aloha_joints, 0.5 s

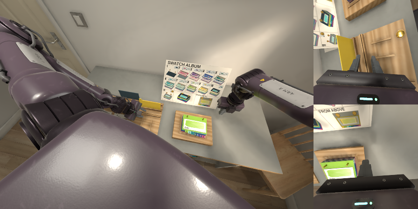R joints 92 1 -126 53 -61 22 121, 595 -58 153, 1 0 -100, 45 -89 0, 0. L joints -23 100 -44 125 7 -17 12, 316 328 102, 46 -21 -86, -89 -15 -44, 33. Torso joints 857. Base. Head 39 58. Camera 110 46 753, 41 33 -85, 62 -78 0
[-0.394, 1.743, -0.773, 2.187, 0.130, -0.295, 0.213, 0.30, 1.600, 0.022, -2.199, 0.925, -1.056, 0.377, 2.104, 0.00, 0.857, 0.000, 0.000, 0.000, 0.674, 1.014]

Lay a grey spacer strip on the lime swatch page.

[-0.371, 1.902, -0.821, 2.053, -0.067, 0.002, 0.630, 0.30, 1.601, 0.022, -2.198, 0.927, -1.057, 0.376, 2.104, 0.00, 0.857, 0.000, 0.000, 0.000, 0.674, 1.014]
